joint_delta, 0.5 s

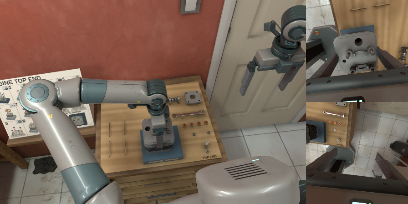R joints 135 50 -102 116 -55 98 -115, 454 -259 384, 0 0 -100, 0 -100 0, 128. L joints 110 33 -102 127 -77 79 2, 455 110 174, 0 0 -100, 100 0 0, 116. Torso joints 634. Base. Camera -5 151 1017, 59 -4 -81, -12 -99 -4

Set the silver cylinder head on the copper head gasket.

R500500500501500500500500 L491499491505485491506490 B500500500
